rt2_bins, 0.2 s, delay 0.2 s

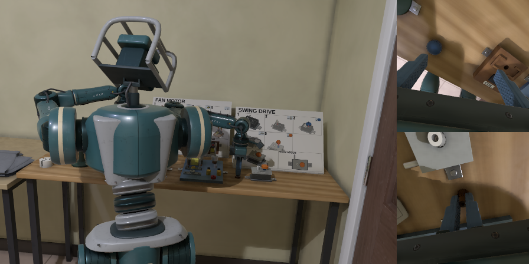R 219 -470 848, 0 1 -100, -94 35 0, 11. L 411 0 965, 0 0 -100, 0 -100 0, 110. Base. Camera -1050 118 1390, 92 -29 -26, -29 -96 5

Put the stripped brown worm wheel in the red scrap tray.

0 139 130 142 128 128 128 255 128 128 128 128 128 128 0 128 128 128
